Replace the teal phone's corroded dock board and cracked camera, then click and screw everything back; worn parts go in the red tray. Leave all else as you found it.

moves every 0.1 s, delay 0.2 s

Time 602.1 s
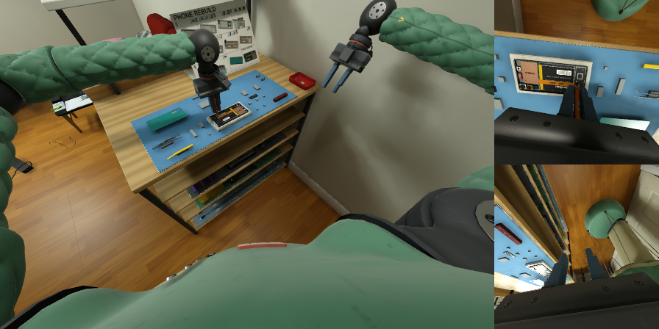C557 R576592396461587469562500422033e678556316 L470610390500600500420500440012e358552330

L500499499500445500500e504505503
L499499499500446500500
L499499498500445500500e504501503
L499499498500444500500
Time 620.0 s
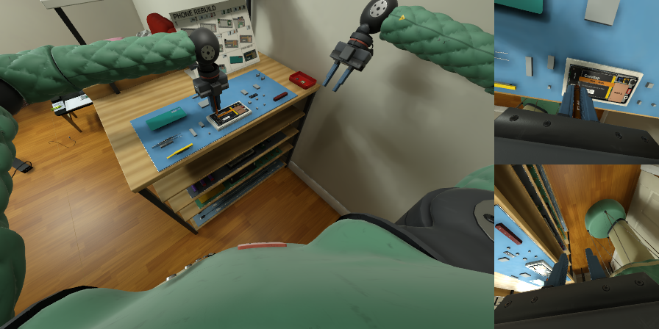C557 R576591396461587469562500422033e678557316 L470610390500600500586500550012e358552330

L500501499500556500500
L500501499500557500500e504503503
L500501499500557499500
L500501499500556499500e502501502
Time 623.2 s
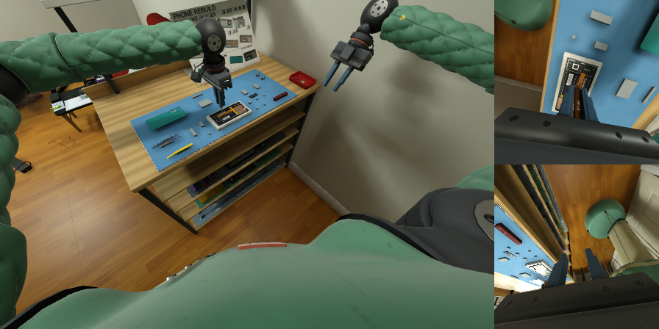C557 R576590396461587469562500422033e678556316 L476604394500600500430500571012e363547334

L543498526501461500500
L544499525501460500500
L544498525501461500500
L544498526501461500500e554502520
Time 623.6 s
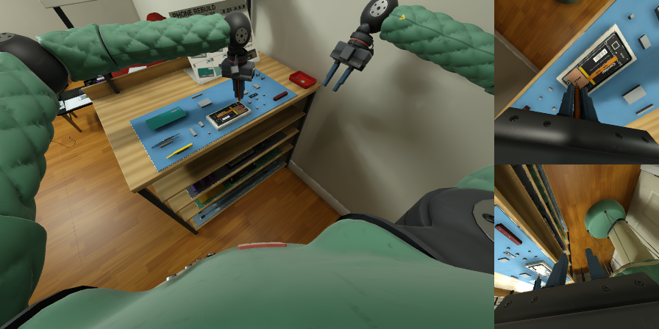C557 R576590396461587469562499422033e677557316 L495605405500600499402500521012e381547344

Re497501505 L545498527501460500500e556501518
L545498527501460500500e558502516
Re498498504 L544498526501461499500e558504514
L543500525501461499500e560506512
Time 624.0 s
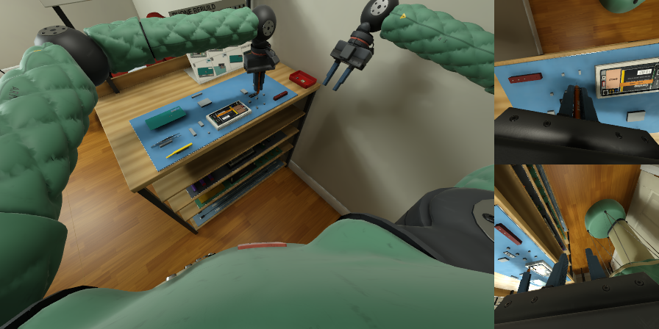C557 R576590396461587469562499422033e677557316 L514605417499600499407499463012e402547352

L540497524501463500500
L537499521501466500500
L528499517501474500500
L520502512501481500500
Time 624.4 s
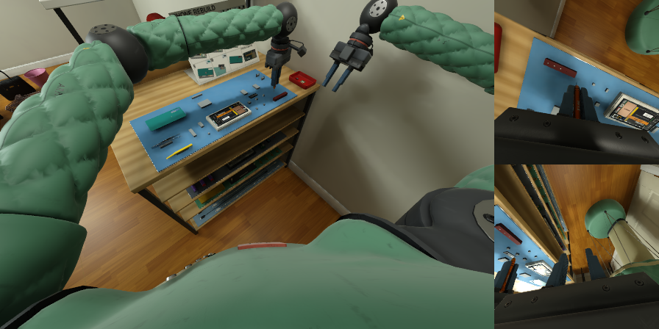C557 R575591396461587469562499422033e677556316 L533605428500600499441499419012e425547357

L511507506501489500500
L503510501501496500500
L500509500
L500506499
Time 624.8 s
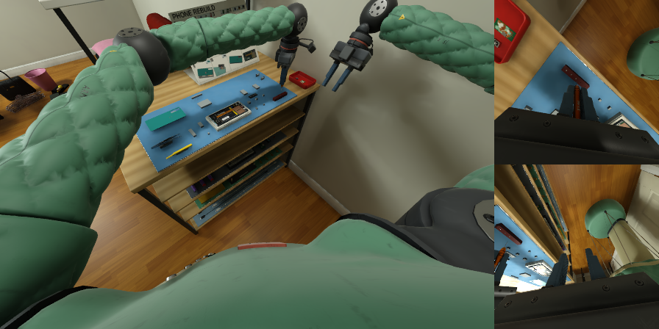C557 R575591396461587469562500422033e676557316 L540608433500600500463500407012e437549358

Le511505500
hold
L499498499
hold
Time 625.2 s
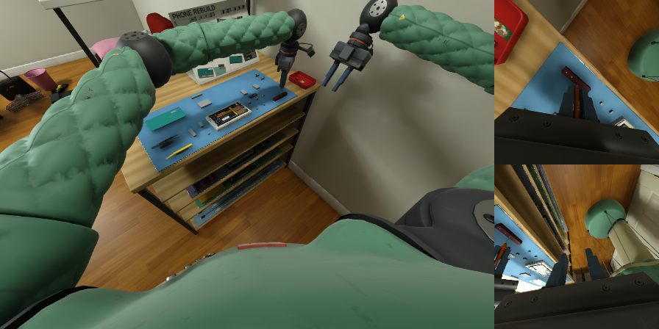C557 R575591396461587469562500422033e677557316 L541610433500600500463500407012e438550358

hold
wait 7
L499499498
L499500498
L499501499
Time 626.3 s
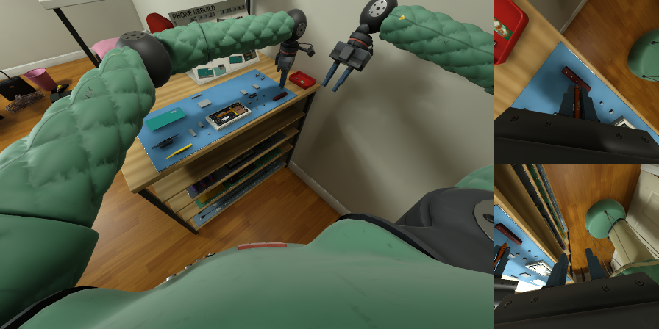C557 R575591396461587469562500422033e677557316 L540611433500600500463500407012e438550358

L500501499
L500501498
hold
hold
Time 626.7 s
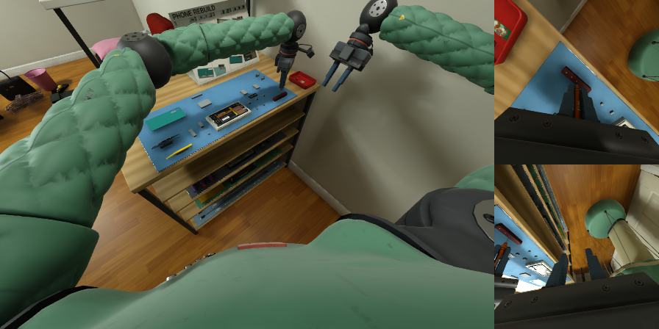C557 R575591396461587469562500422033e677557316 L540612433500600500463500407012e438551358

L499498499
L499497499
L499496498
L499495498
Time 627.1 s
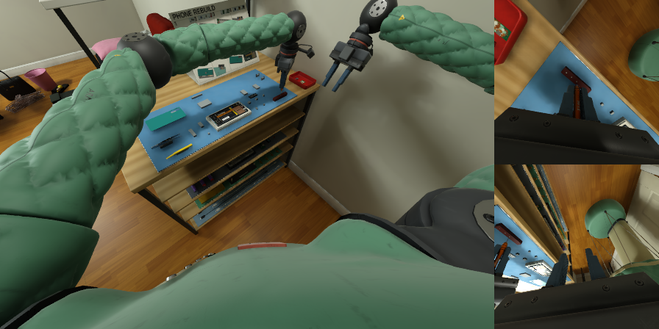C557 R575591396461587469562500422033e677557316 L540611434500600500463500407012e438551358

hold
hold
hold
hold
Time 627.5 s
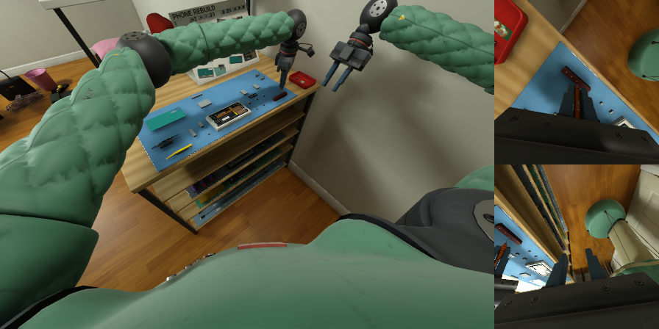C557 R575591396461587469562500422033e677557316 L540611433500600500463500407012e438550358

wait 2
L500495498
L500492499
L499490499
L499490498
L499492498
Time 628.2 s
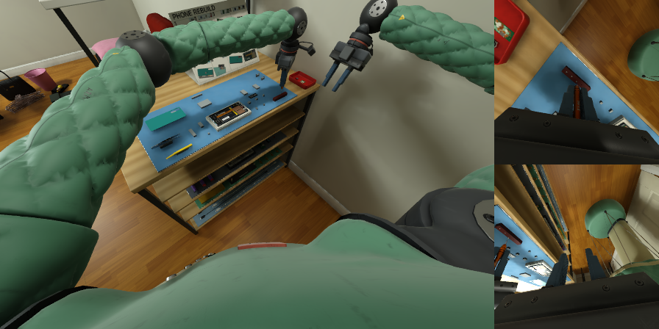C557 R575591396461587469562500422033e677557316 L541609433500600500463500407012e438550358

hold
hold
hold
hold
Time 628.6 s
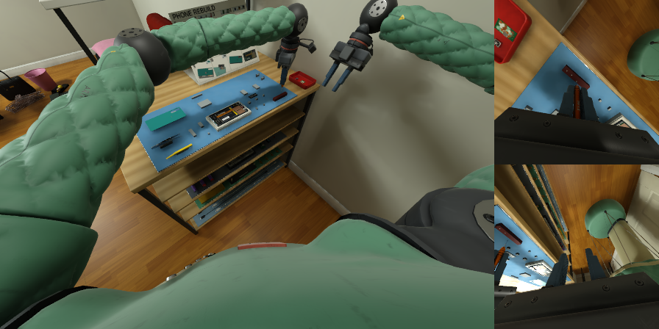C557 R575591396461587469562500422033e677557316 L540607433500600500463500407012e437549358

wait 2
L499494499500499500500
L498490498500497500500e508497499
Re498502504 L494491495500492499500
L489495491500485499500
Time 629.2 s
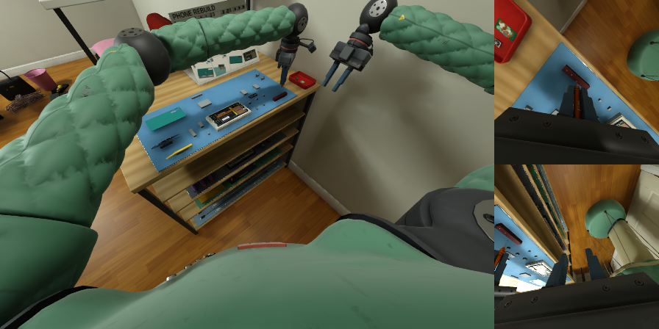C557 R575591396461587469562500422033e677557316 L540607433500600500463500407012e438549358

L482497486500476500500
L476500482500468500500
L474499480499464500500
L472499479499461500500e474502497
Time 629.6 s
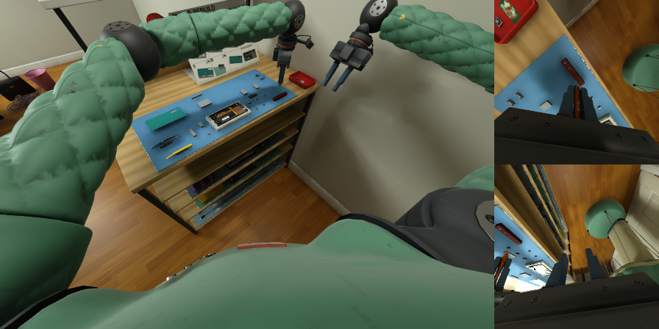C557 R575591396461587469562500422033e677556316 L536604430500600501485501401012e431546358

L473498479499461500500e474501496
L473498479500460500500e473502495
L472499479500460500500e474503495
L472499479499461500500e475501494
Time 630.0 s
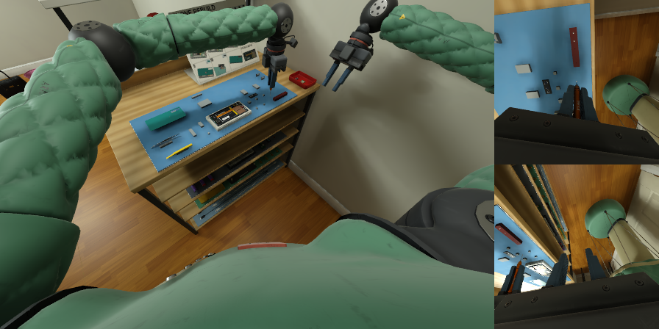C557 R575591396461587469562500422033e677556316 L525605422500600500540500408012e416545356

L472498479499461499500e474500493
L472499479499460500500
L473497480500461500500
L473499479500461500500
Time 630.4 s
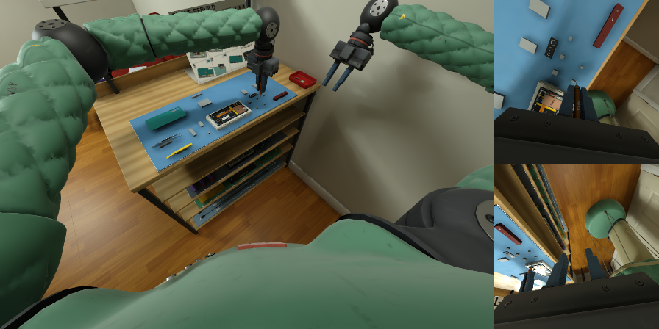C557 R575590396461587469562499422033e677556316 L513604413500600500585500447012e401543352

L472498479500460500500e476500491
L472498479499460500500e475500490
L472498479499460500500e475499489
L473500479500461500500
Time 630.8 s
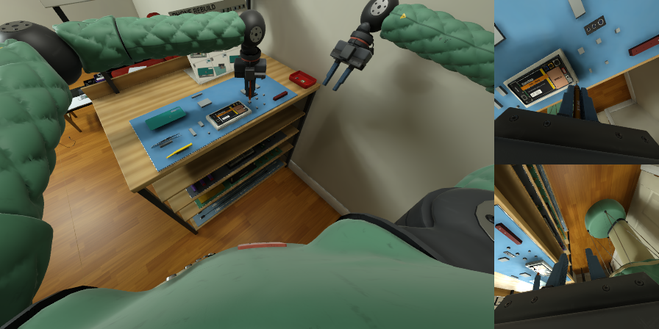C557 R576590396461587469562500422033e677556316 L502604405500600501600500503012e388543347

L472499479500461500500
L473498480500461500500
L473499480500461500500e477500487
L473499479499461500500e477498486
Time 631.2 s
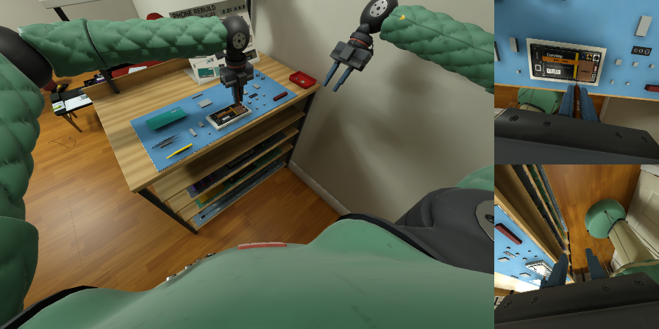C557 R576591396461587469562500422033e677556316 L490605396500600501581500559012e376542341

L474498480499463500500e478499486
L476499482500466500500e481500487
L479498484500471500500
L484499488500478500500
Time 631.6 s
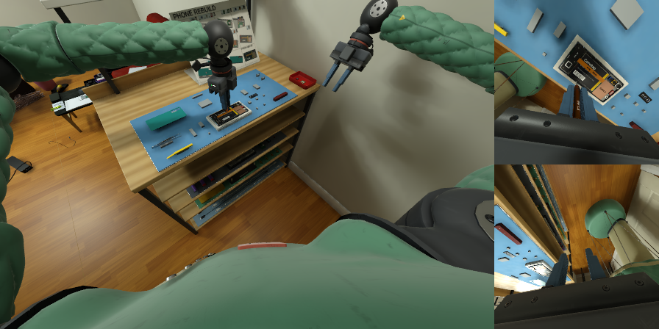C557 R576591396461587469562500422033e678556316 L479605388500600500536500593012e365541334

L490502492500486500500
L495506495500492500500
L498506497500496500500
L498505498
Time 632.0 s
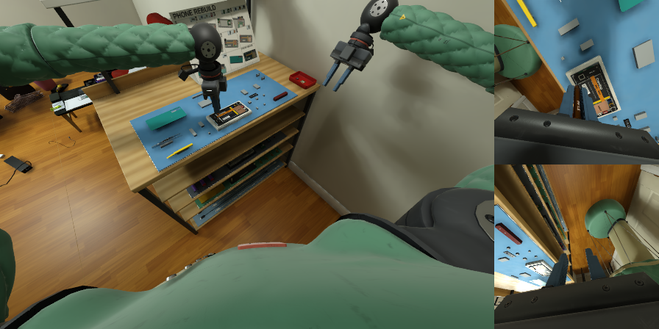C557 R576590396461587469562500422033e678556316 L472605383500600500502500600012e358540329

hold
hold
hold
hold
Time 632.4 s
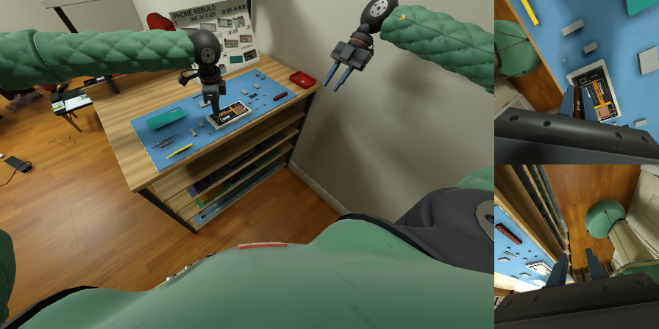C557 R576590396461587469562500422033e678556316 L472608382500600500499500600012e357542329

hold
L500499499
hold
L500499499
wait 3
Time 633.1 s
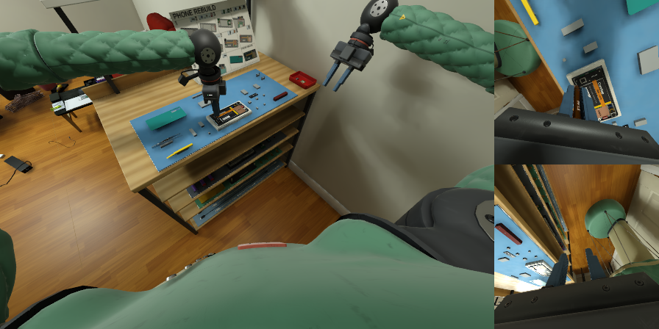C557 R576590396461587469562500422033e678556316 L472608382500600500499500600012e357542329

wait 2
L499499499
L499500499500498500500
L499500499500497500500
L500499499500496500500
L500498498500492500500
L499498498500488500500
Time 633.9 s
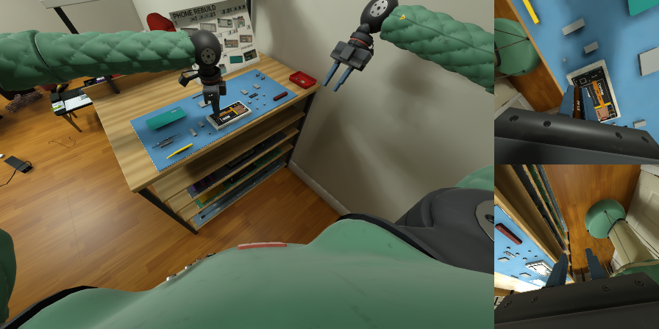C557 R576590396461587469562500422033e678556316 L472608382500600500496500600012e357542329

L499499499500491500500
hold
hold
hold
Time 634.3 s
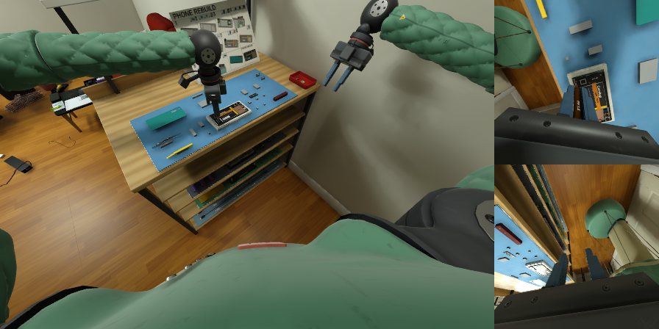C557 R576590396461587469562500422033e678556316 L472608382500600500483500599012e357542329

L500500498
L500501498500505500500
L499500498500525500500e504501503
L499499499500544500500
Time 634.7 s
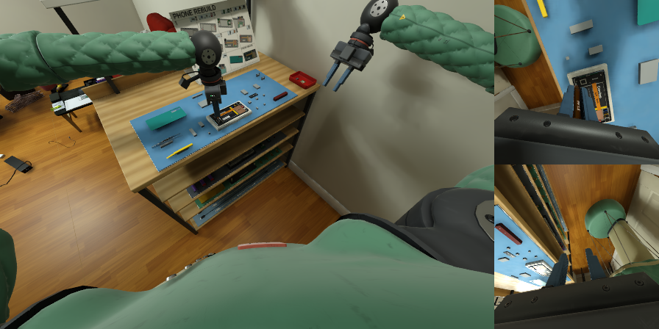C557 R576590396461587469562500422033e678556316 L472609382500600500484500599012e358542329

L499499499500552500500
L500499499500554499500e504504503
L499499499500556499500
L499499499500556500500
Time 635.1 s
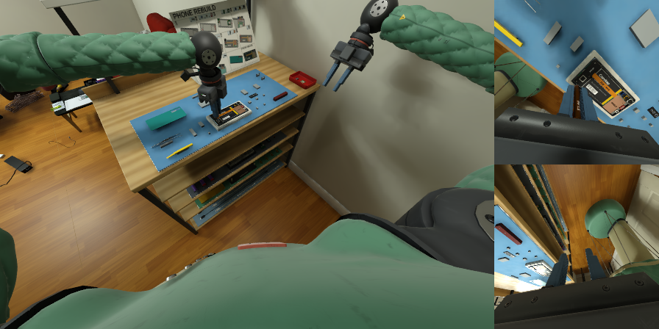C557 R576590396461587469562500422033e678556316 L472609382500600500546500589012e358543330

L499499499500556500500e503506503
L500499499500556500500
L500499498500555500500e503504503
L499499498500556500500
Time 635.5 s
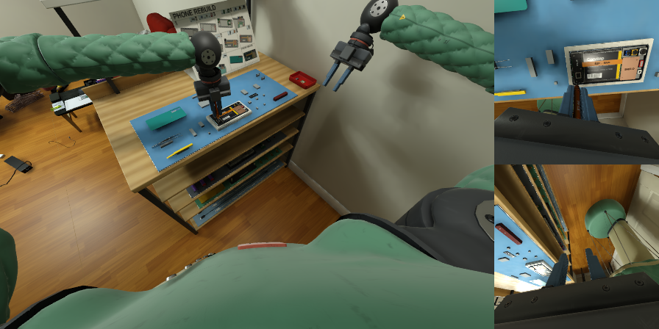C557 R576591396461587469562500422033e678556316 L472609382500600500597500525012e357544329

L499499499500555500500e504503503
L499499499500554500500
L500499499500554500500
L500499499500555500500e503504503
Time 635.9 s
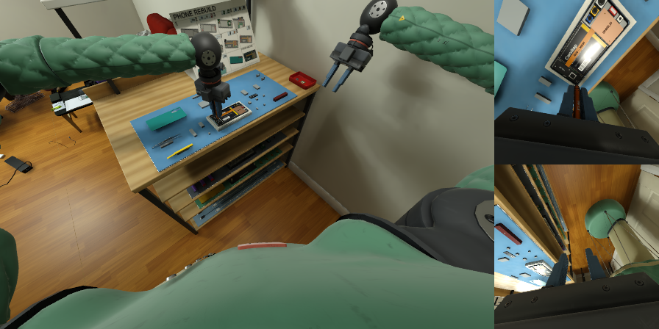C557 R576591396461587469562500422033e678556316 L472609382500600500584500445012e357544330

L499499499500555500500
L499499499500555500500e504501503
L499499499500556500500
L500499499500555500500
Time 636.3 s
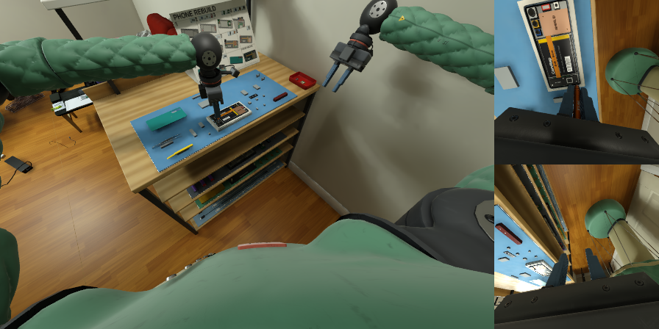C557 R576591396461587469562500422033e678556316 L472610382499600500517500401012e357546330

L500499499500555500500e503504503
Re498502504 L499499499500554499500
L499499498500554499500e503502502
L499500498500555500500
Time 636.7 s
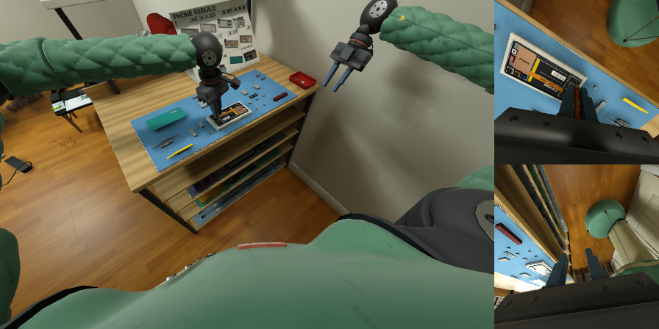C557 R576591396461587469562500422033e678557316 L472610382499600500438499421012e358547330

L500499499500556500500
L500499499500556500500e504503503
L499499499500556500500
L499499499500555500500e502502502
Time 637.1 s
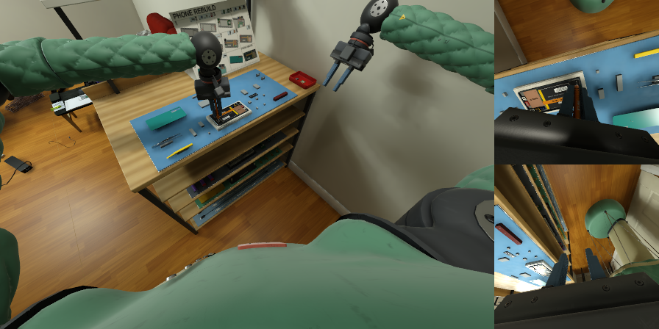C557 R576590396461587469562500422033e678556316 L472609382499600500400499492012e357546330

L499499499500555499500
L499499499500553499500
L499499499500538500500e504503503
L500499499500523500500
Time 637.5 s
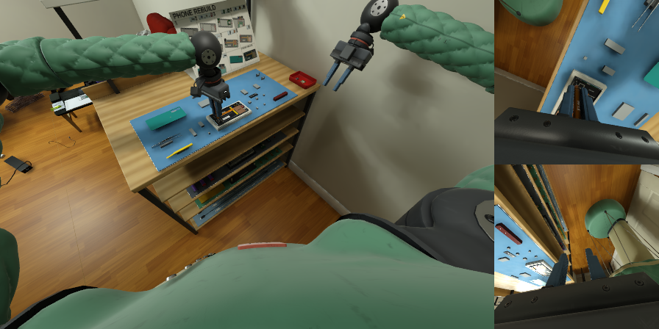C557 R576590396461587469562500422033e678556316 L472609382500600500427500568012e357546329

L500499499500511500500
hold
hold
L499498499501496500500
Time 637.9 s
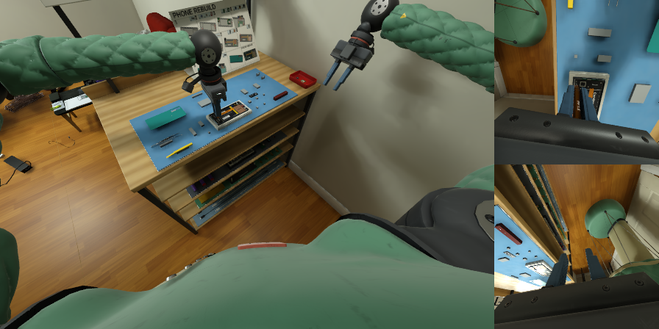C557 R576590396461587469562500422033e678556316 L472608382500600500451500587012e357545330

L499497499501489500500
L499497499500472500500
L499497498500455500500e504501503
L500498498500447500500
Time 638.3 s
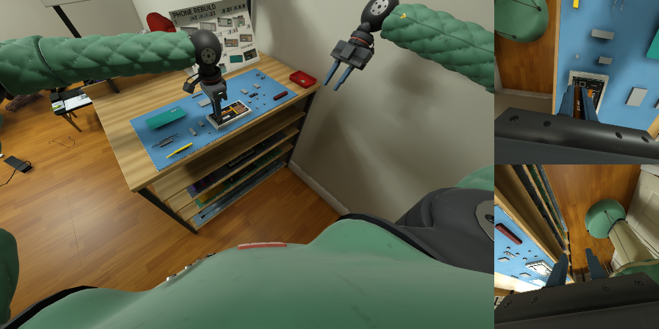C557 R576590396461587469562500422033e678556316 L472608382500600500440499580012e357545329

L500498499500445500500e504499503
L499499499500445500500
L499498499501446500500
L499499498501444500500e504501503
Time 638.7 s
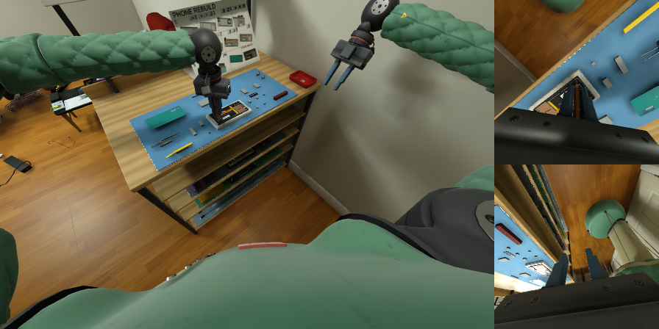C557 R576589396461587469562500422033e678556316 L472607382500600500401500514012e357544330

L499499499500445500500
L500498499500444500500e505501504
L500499499500445500500
L499499499500444500500e504500503
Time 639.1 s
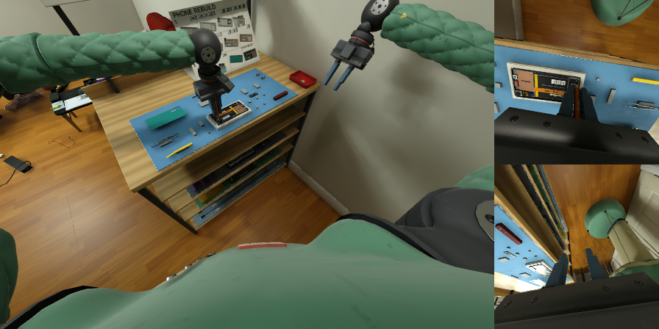C557 R576590396461587469562500422033e678556316 L472608382499600500423500436012e357544329

L499499498500445500500
L500498499500445500500e504499503
L500498499500445500500
L499498499500445500500e504501503
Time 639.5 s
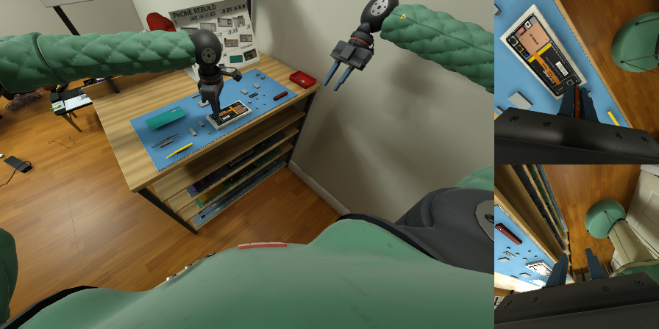C557 R576590396461587469562500422033e678556316 L472608382499600500495500400012e357544329

L499499498501444500500
L499499498501445500500e503498502
L499499498500445500500
L500498499500444500500
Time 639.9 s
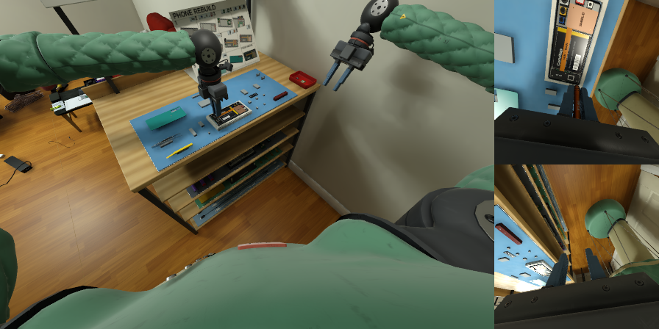C557 R576590396461587469562500422033e678556316 L472608382500600500570500429012e358543329

L500498499500445500500e504499503
L499498499500445500500
L499498499501445500500
L499499499501446500500e504501503
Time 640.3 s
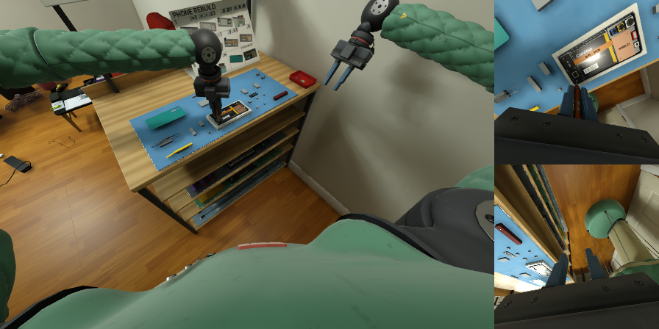C557 R576590396461587469562500422033e678556316 L472608382499600499600501505012e358541329

L499499499500445500500
L500498499500444499500e503498502
L500499499501444500500
L499498499501445500500
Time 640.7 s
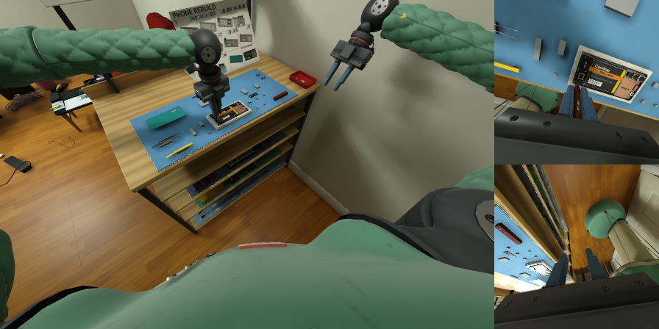C557 R576590396461587469562500422033e678556316 L472608382500600499564501577012e358540329

L499498499500449500500e504499503
L499499499500465500500
L500498499500481500500
L500499498500493500500
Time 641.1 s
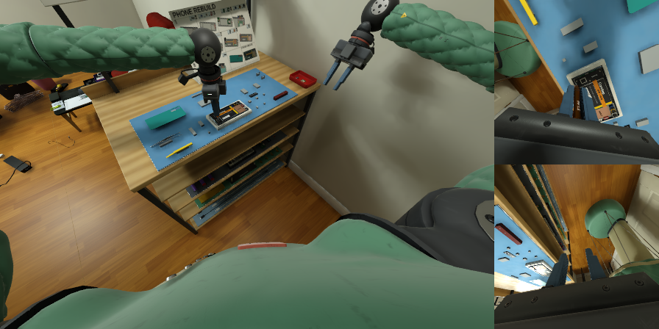C557 R576589396461587469562500422033e678556316 L472608382500600500493500600012e358538329

hold
hold
L499498499
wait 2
L499500499
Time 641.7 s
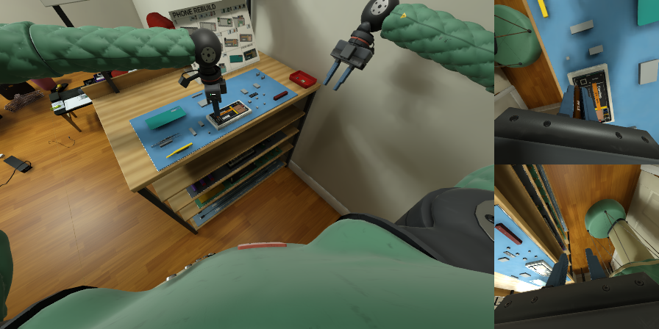C557 R576590396461587469562500422033e678556316 L472608382500600500483500599012e358538329

L499502499500505500500
L499501499500525500500
L500500499500544500500e502507503
L499500499500553499500
L499500499500555499500e502506502
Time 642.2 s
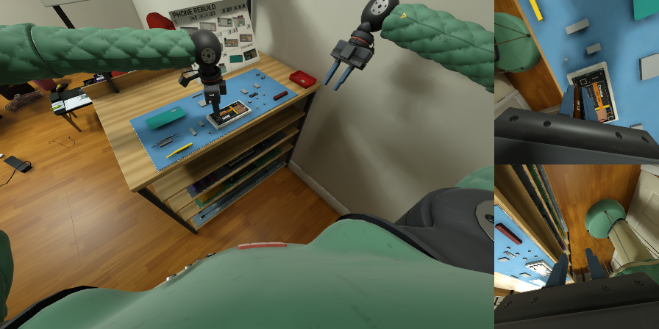C557 R576590396461587469562500422033e678556316 L472608382500600500499500600012e358539329

L499500499500555500500
L499500499500556500500e505505504
L499500499500556500500
L499500499500555500500
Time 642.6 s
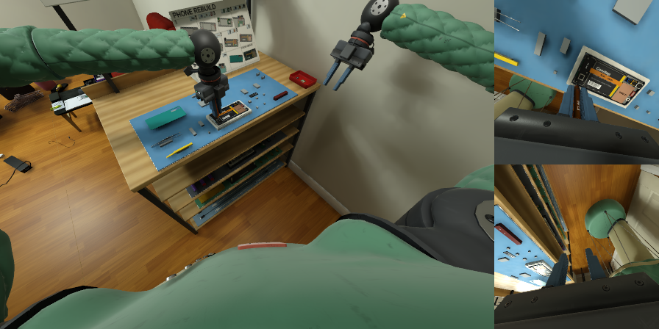C557 R576589396461587469562500422033e678556316 L472608382500600500572500570012e358540329

L499500498500556500500e503506503
L499500499500555500500
L499500499500554500500e503505503
L499500499500554500500
